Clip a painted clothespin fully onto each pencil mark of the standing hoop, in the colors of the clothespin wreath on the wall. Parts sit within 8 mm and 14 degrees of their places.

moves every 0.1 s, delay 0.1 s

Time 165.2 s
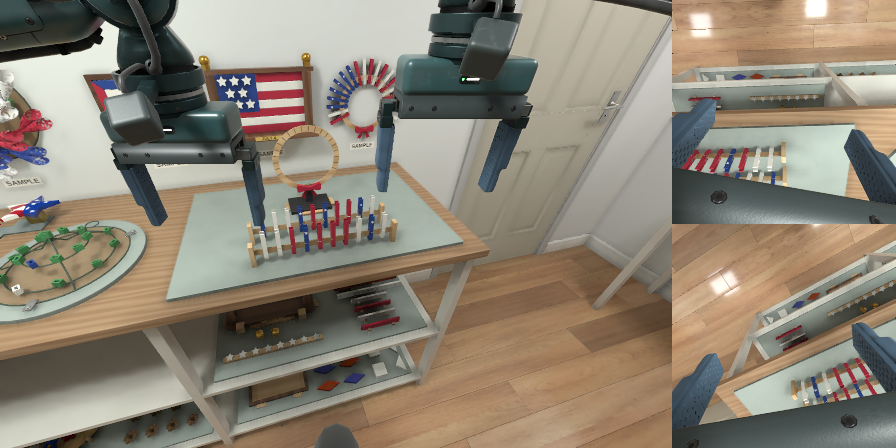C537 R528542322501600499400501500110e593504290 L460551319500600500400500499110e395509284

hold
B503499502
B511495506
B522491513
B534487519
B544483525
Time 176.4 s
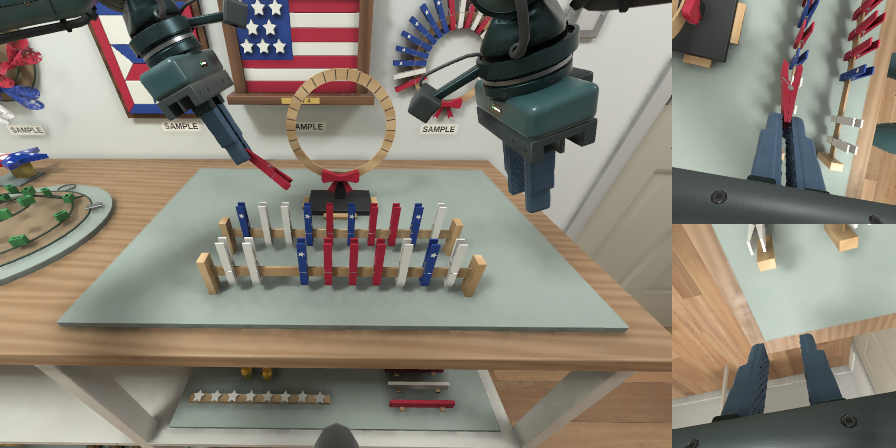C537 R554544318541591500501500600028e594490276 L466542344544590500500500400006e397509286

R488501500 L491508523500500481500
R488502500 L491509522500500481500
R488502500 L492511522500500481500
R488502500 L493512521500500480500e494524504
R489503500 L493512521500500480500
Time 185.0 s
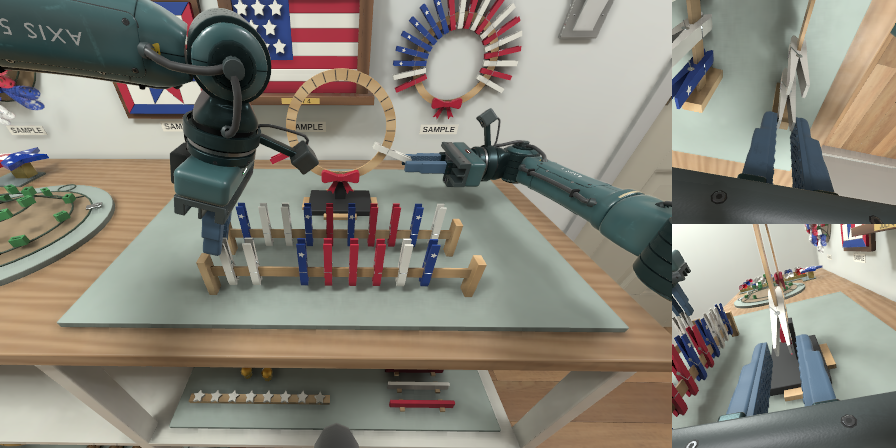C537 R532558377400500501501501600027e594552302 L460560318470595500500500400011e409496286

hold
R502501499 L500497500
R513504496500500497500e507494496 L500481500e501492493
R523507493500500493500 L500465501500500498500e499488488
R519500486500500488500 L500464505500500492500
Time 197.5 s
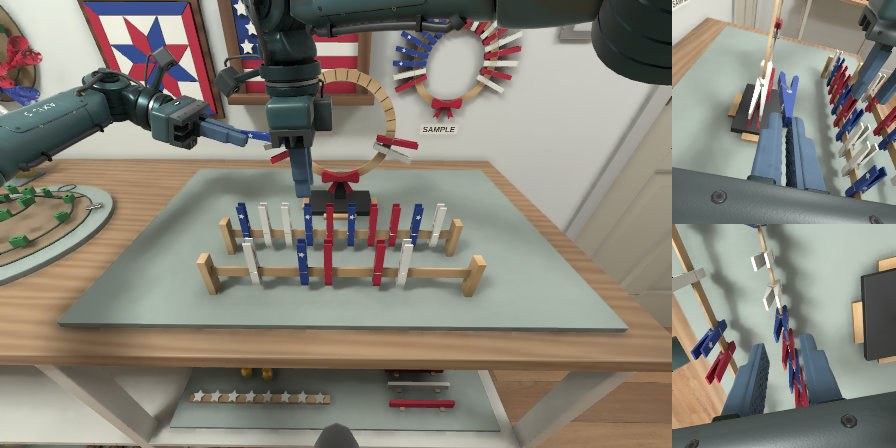C537 R487553340508600499502501600028e542497294 L457545373596529500500500400006e400537298

hold
hold
L501499500
hold
hold
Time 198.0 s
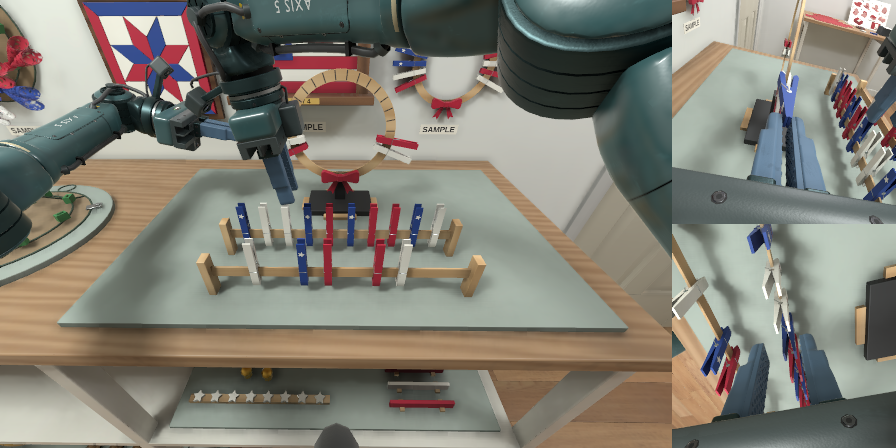C537 R483554339519598499501501600028e531501294 L456545378598520500500500400006e407540303

R500503500 L502500500
R499508501 L505500500
R499511501 L510501500
R500511501500501500500e503507506 L515501500
R500509500e504506506 L517500500
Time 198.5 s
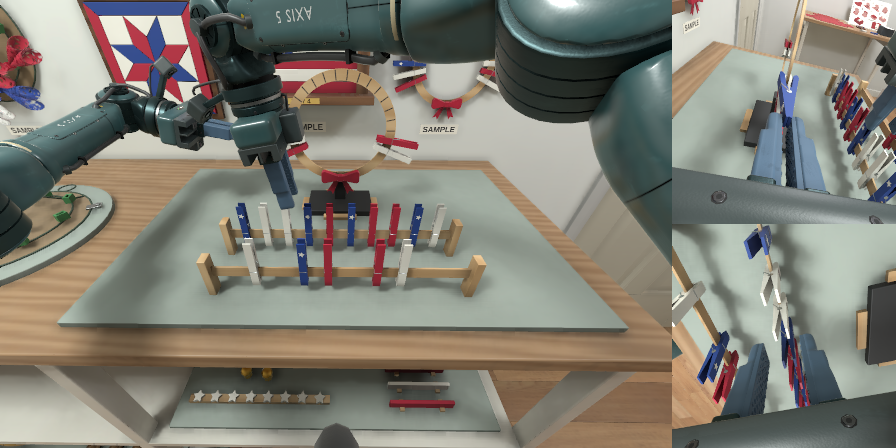C537 R483557339519598499501501600028e531501294 L458545378598520500500500400006e407540303

R500508500 L518500500
R500506500 L514500500
R500504500 L508500500
R500502500 L503500500
R500501500
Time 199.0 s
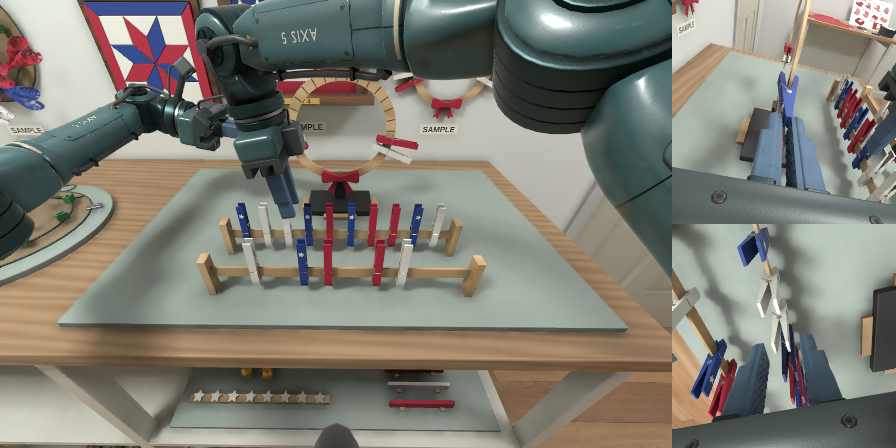C537 R483561339519598499502500600028e533503296 L465545378598520500500500400006e408541303

hold
R500500500500500500472 L501500500500500500522
hold
hold
hold
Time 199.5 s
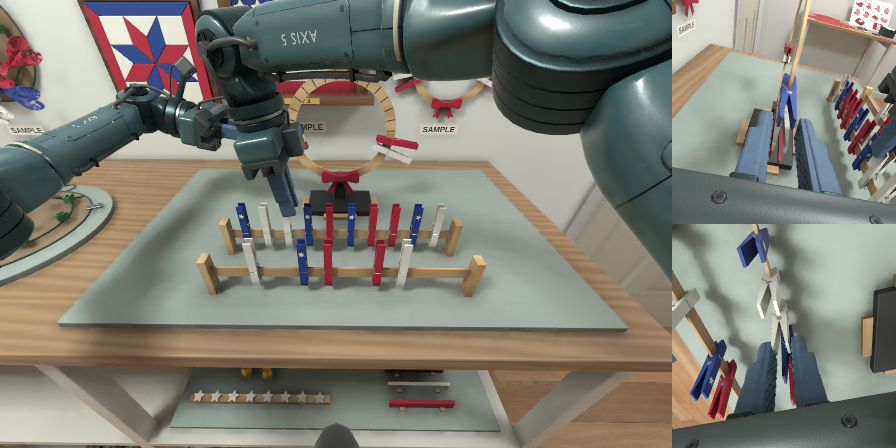C537 R483561339519598499502500600012e533504296 L466545378598520500500500400025e407541303

hold
hold
R500495500 L496500499500500501500
R500477500500500501500 L483501496500500503500
R502461500500500504500 L475502492500500507500
R507458502500500511500 L484504484500500512500
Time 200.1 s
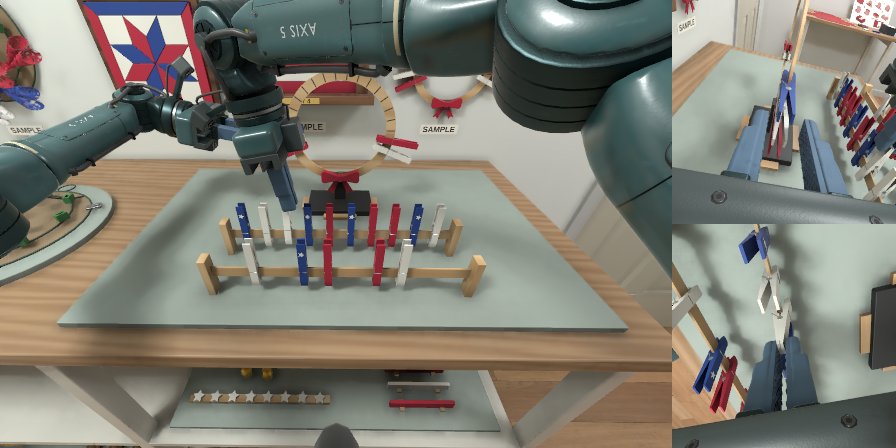C537 R483557339518598499502501600006e532503295 L463545377598522500500500400028e406540302

R514464504500500516500 L499505477500500517500
R522472507500500519500 L508506474500500519500e477478482
R527479509501500519500 L510505474500500519500
R531485511500500519500 L511504474500500518500
R533489511500500519500e556502498 L512503474500500518500
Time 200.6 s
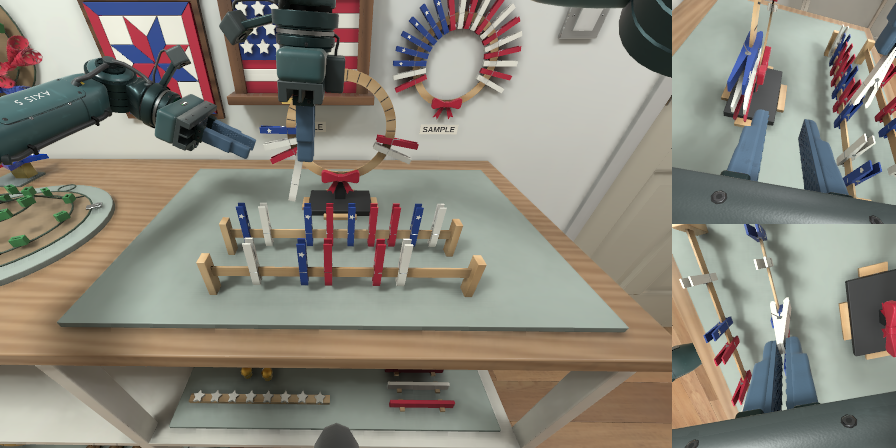C537 R491540342491600500502500600006e553495295 L461548366587549500500500400028e395531294

R534493512500500519500e555507497 L512502475500501518500
R535495513500500519500e553513497 L512502475500501518500
R534498514500500519500 L512502475501500519500
R534500514500500519500 L512501475501500519500
R534501514501500519500 L512501475500500518500
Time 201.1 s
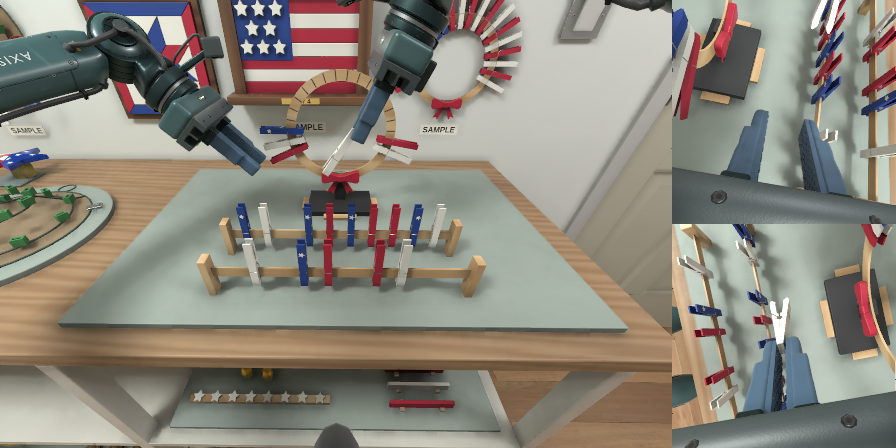C537 R509537349457590500501501600006e581501294 L468549353566575501500501400028e393520289

R534503515501500519500 L512502475500500518500
R533504515500499519500 L513501474500500518500
R532505516500500519500 L513501475500501519500
R532505517500500519500 L512501475500501519500e523473499
R532506518500500519500 L512501475500500518500
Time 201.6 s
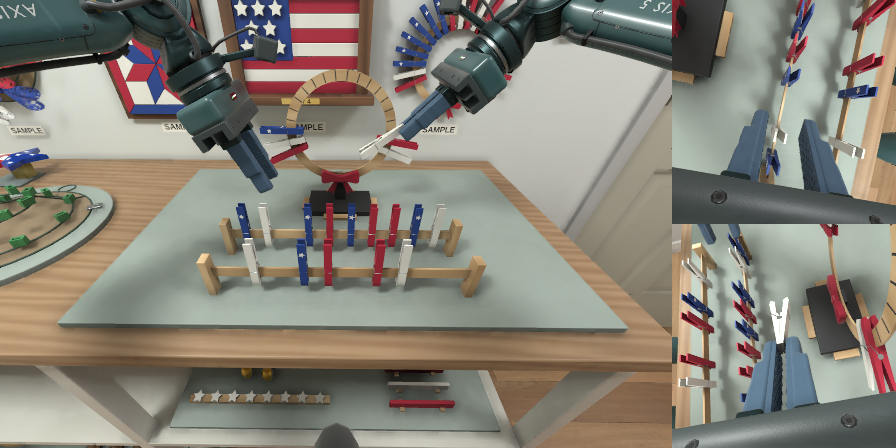C537 R526538356428570500501500600006e600516292 L475550339538593501500501400028e400508288

R530507519500500519500 L512502475500500518500
R529509520500500519500 L512503475500500518500
R527510522500500519500 L512504475500500518500
R523509525500500519500 L511505476500500518500
R513509528500500518500 L510508478500500518500
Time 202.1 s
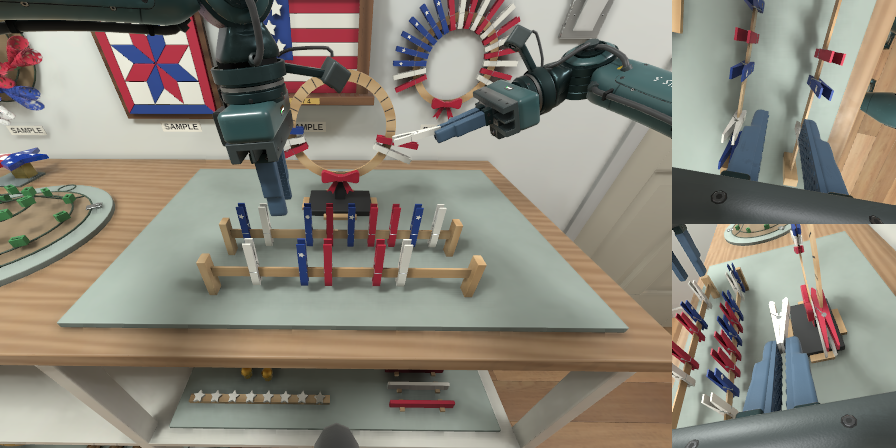C537 R542542367408540500500501600006e605531294 L481551326505600501500501400028e414496287

R505508526500500516500 L509510481500500516500e534486499
R500505516500500510500 L505506489500500509500
L501502496500500503500
hold
hold
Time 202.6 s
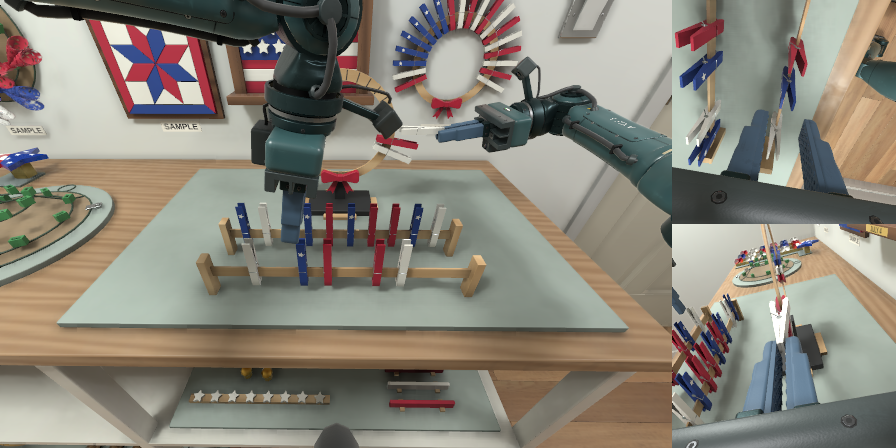C537 R546545377402519500500501600006e594540302 L485554318483599501500501400028e426490287

R496500500 L501504500
R492500499 L500509500
R487500499 L500511500
R484500500e501498499 L500510500
R482500501e498495500 L500509501
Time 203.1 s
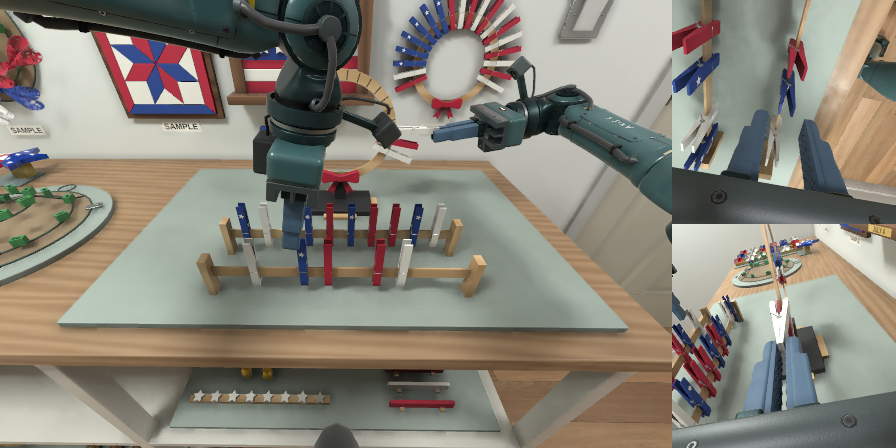C537 R542545376402519500500501600006e595540302 L485557318483599501500501400028e426491288

R483500501e498497500 L500508500
R488501500 L500506500
R494500500 L500504500
hold
R498500500
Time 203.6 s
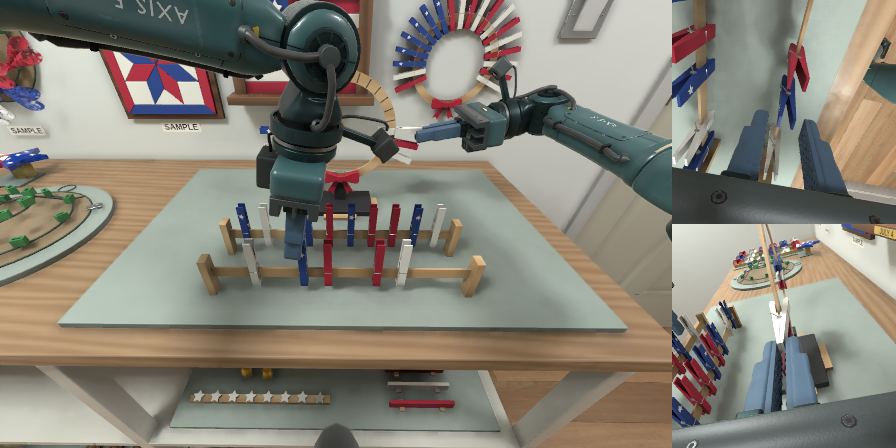C537 R536545377402519500500501600006e594539302 L485561319483599501500501400028e426492289

L500500500
R498500500500500500522 L500500500500499500472
hold
hold
hold
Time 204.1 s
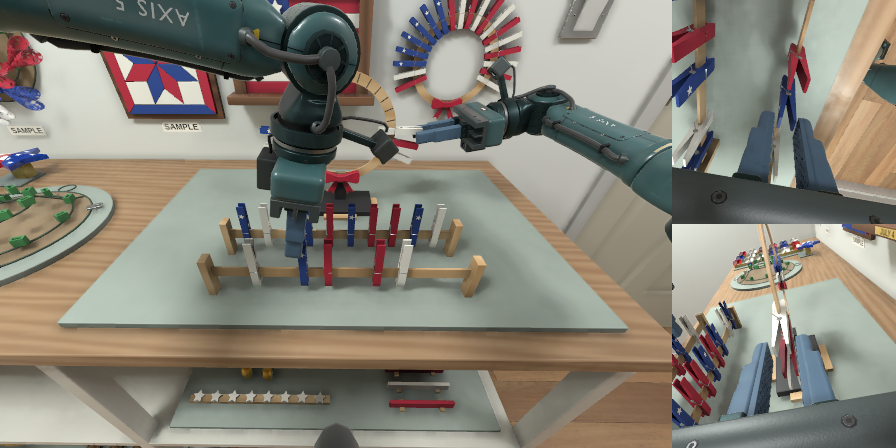C537 R535545377402519500500501600026e594539302 L485561319483599501501501400014e427492289

hold
hold
R507500500 L500493500
R519500500 L500481500
R522500500 L501479500
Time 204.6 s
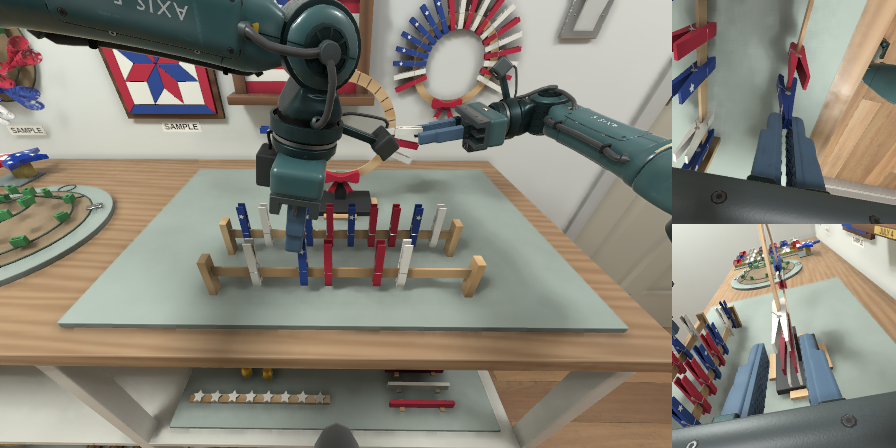C537 R537545377402519500500501600028e594539302 L485559319483599501501501400006e427492289

R512500499 L500488500
hold
R500501500
hold
R500499500 L500499500
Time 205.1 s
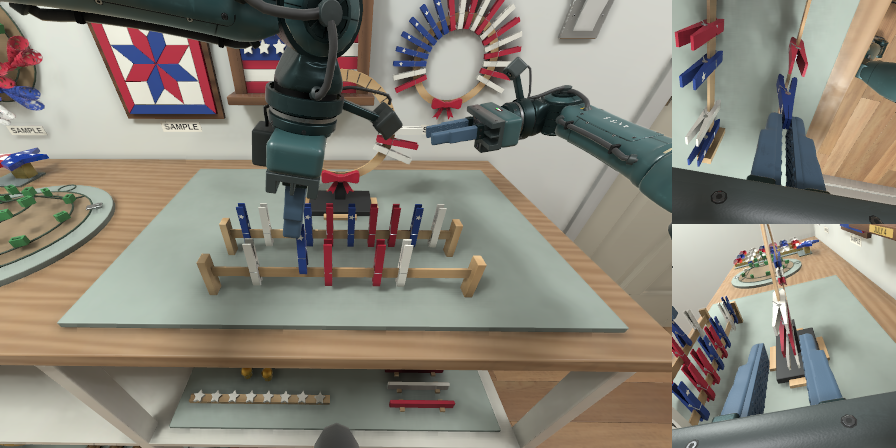C537 R542545376402519500500501600028e595539302 L485554319483599501501501400006e426490288

R499495500e500495500 L500496500e502495499
R500490500e500490500 L500491500e502490499
R500486500e500485500 L500486500e501485500
R500482500e500481500 L500482500e501482501
R500478500e500478500 L500478500e501479500
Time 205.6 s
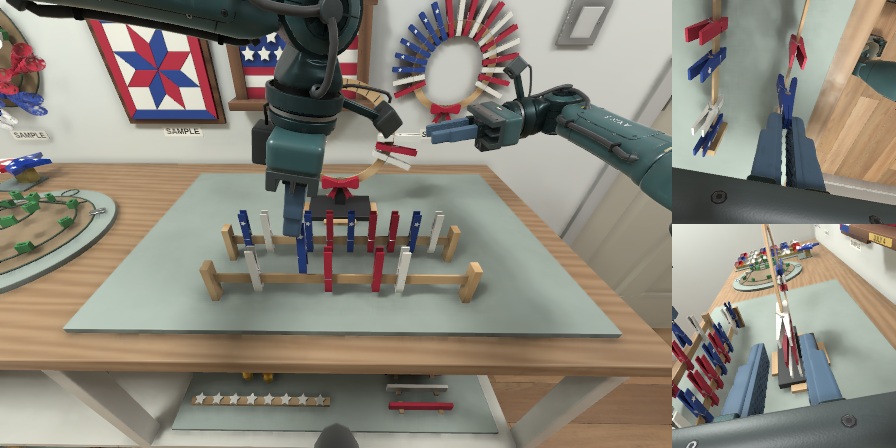C537 R542545376402519500500501600028e595540302 L485554319483599501501501400006e426491287

R500474500e499477500 L500474500e501478499
R500474500e499478500 L500475500e501478500
R500476500e500478500 L500477500e501478500
R500479500e500478500 L500479500e501479501
R500479500e500478500 L500478500e501479501
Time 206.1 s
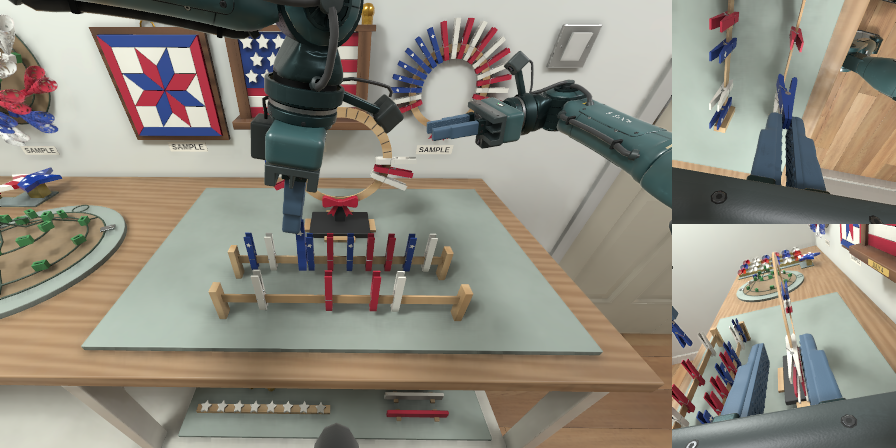C537 R542543376402519500500501600028e595540302 L485552319483599501501501400006e426491287

R500478500e500478500 L500478500e501479501
R500479500e500479500 L500480500e501479500
R500481500e500480500 L500481500e501480500
R500482500e500481500 L500481500e501480501
R500479500e500479500 L500479500e501479501
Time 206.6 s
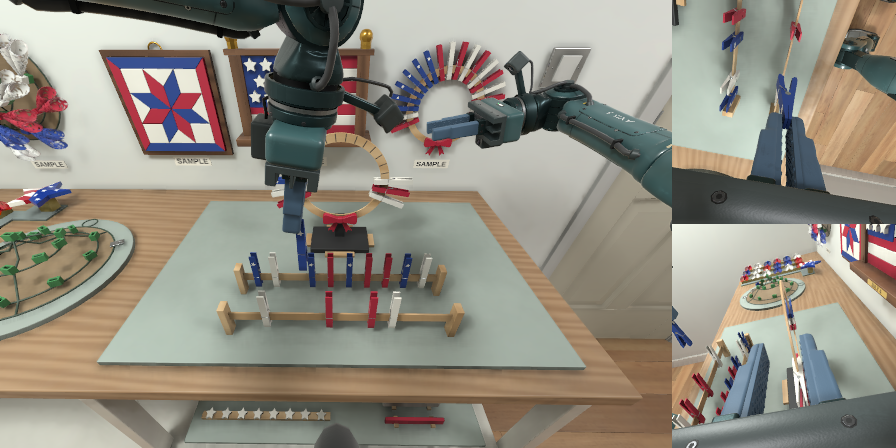C537 R542543376402519500500501600028e595539302 L485552319483599501501501400006e427491287

R500478500e500478500 L500478500e501478500
R500479500e500479500 L500479500e501479500
R500479500e500480500 L500479500e501480500
R500480500e500480500 L500480500e501481501
R500480500e500480500 L500480500e501480501
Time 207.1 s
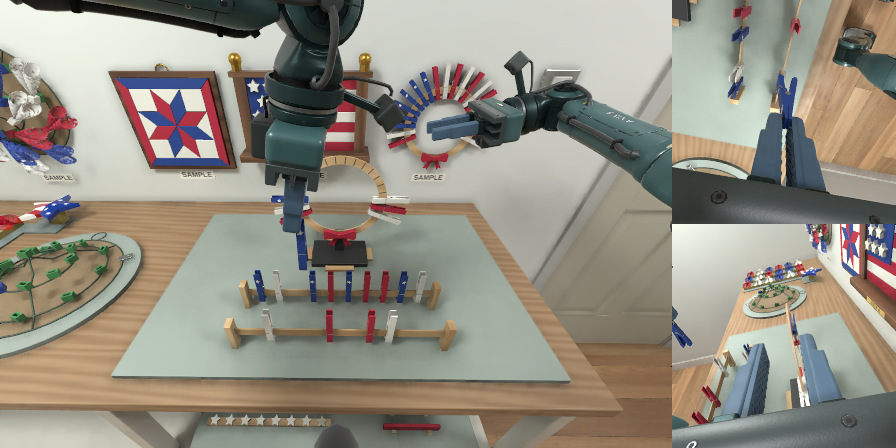C537 R542543376402519500500501600028e595539302 L485552319483599501501501400006e427491287

R500479500e500479500 L500480500e501479501
R500480500e500479500 L500480500e501479500
R500481500e500480500 L500481500e501480500
R500480500e500481500 L500480500e500480500
R500479500e500480500 L500479500e500480500
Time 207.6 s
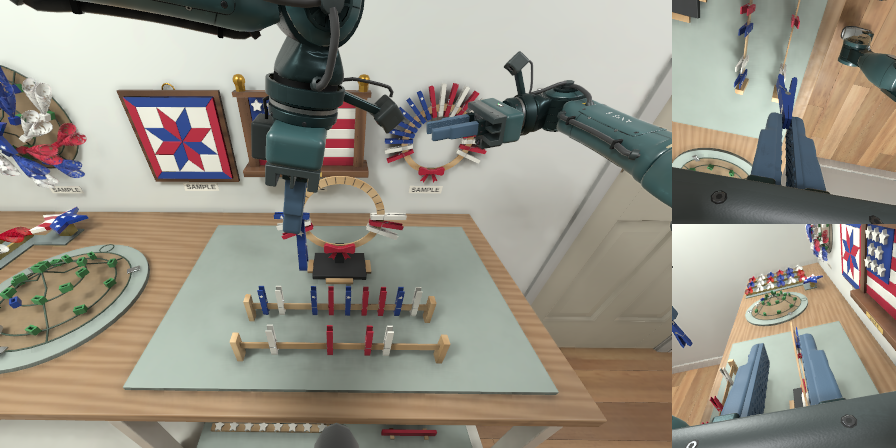C537 R542543376402519500500501600028e595539302 L485553319483599501501501400006e427491287

R500480500e500480500 L500480500e500480500
R500481500e500480500 L500480500e500480501
R500482500e500480500 L500482500e500480501
R500486500e501482500 L499487500e501481502
R500491500e501489500 L499492500e501487501
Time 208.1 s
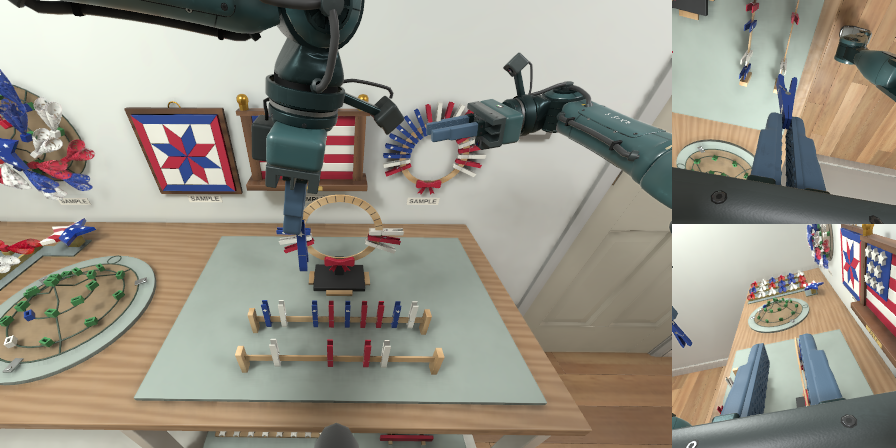C537 R542544376402519500500501600028e595540302 L485553319483599501501501400006e427491287

L500496500
hold
hold
hold
R500499500
R500500499500500499500 L500499501
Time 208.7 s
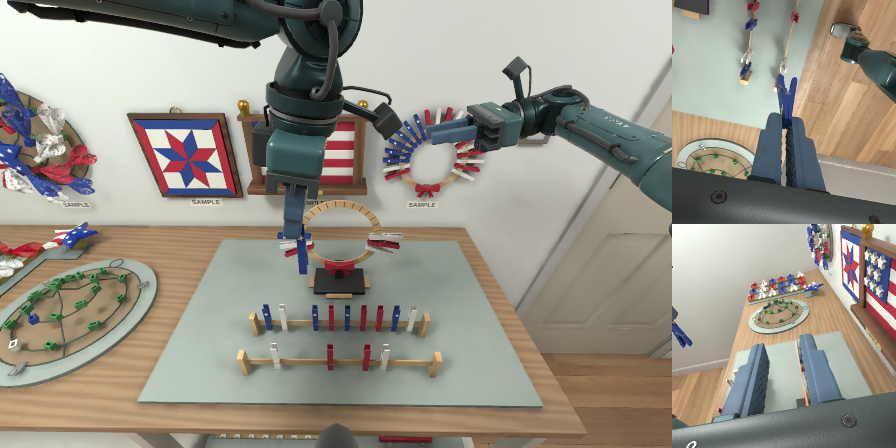C537 R542545376402519500500501600028e595539302 L485554319483599501501501400006e427490287

R496504488500500496500 L496501508500501495500
R492509475500500493500 L491504517500501490500
R488515470500500488500 L488508522499500486500
R484520473500500484500 L487513524500500485500
R482525477500500482500 L487516524500500484500
